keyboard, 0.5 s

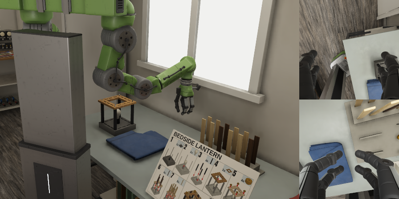R 203 585 1456, -1 100 2, 47 2 -88, 24, tips 19 -20 146, 18 20 147, -18 20 147, -18 -20 147. L -572 485 1776, 1 100 0, 87 0 49, 126, tips 18 74 147, 18 -74 147, -18 -74 147, -18 74 147. Base. Camera 826, 1 34 94, 100 -4 0

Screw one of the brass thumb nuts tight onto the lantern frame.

R> d81 s119 e6
